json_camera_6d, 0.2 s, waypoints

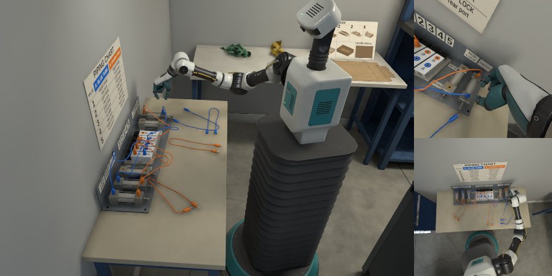R -238 -214 1660, -4 85 53, -100 -4 -1, 13, tips 15 27 124, 15 66 125, 7 44 74, -10 40 66, -21 39 60. Base. Camera 1864, 2 -79 -61
{"arm": {"position": [-0.238, -0.214, 1.660], "rotation": [-0.015, 0.532, -0.847, -0.999, -0.038, -0.007], "gripper": 0.013, "thumb": [0.015, 0.027, 0.124], "index": [0.015, 0.066, 0.125], "middle": [0.007, 0.044, 0.074], "ring": [-0.010, 0.040, 0.066], "little": [-0.021, 0.039, 0.060]}, "base": [0.000, 0.000, 0.000]}

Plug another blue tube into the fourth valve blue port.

{"arm": {"position": [-0.205, -0.204, 1.654], "rotation": [0.234, 0.725, -0.648, -0.970, 0.125, -0.210], "gripper": 0.013, "thumb": [0.016, 0.027, 0.124], "index": [0.015, 0.067, 0.125], "middle": [0.007, 0.044, 0.074], "ring": [-0.010, 0.040, 0.066], "little": [-0.021, 0.039, 0.059]}, "base": [0.000, 0.000, 0.000]}
